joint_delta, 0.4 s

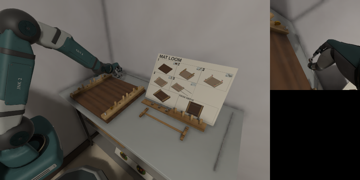R joints -17 24 115 -23 -20, 661 189 112, 52 -5 -85, 74 51 43, 19, tips 15 23 124, 15 70 126, 7 44 66. Torso joints 486. Base. Camera 194 -486 526, 55 61 -57, 73 -69 -4

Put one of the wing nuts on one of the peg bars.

R417568290805503485t500505499i500495499m500500500
